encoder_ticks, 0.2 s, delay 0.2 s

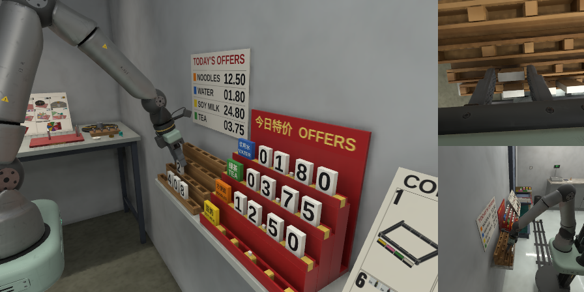R joints -37 17 -23 120 4 24 12, 516 120 103, 34 0 -94, 1 -100 0, 43. Torso joints 504. Base. Camera 184 -683 408, 50 82 -28, 85 -52 0
1629,2247,1785,3419,2091,2323,2187,43,504,0,0,2048

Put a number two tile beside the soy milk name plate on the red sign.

1637,2258,1793,3425,2100,2305,2179,43,504,0,0,2048
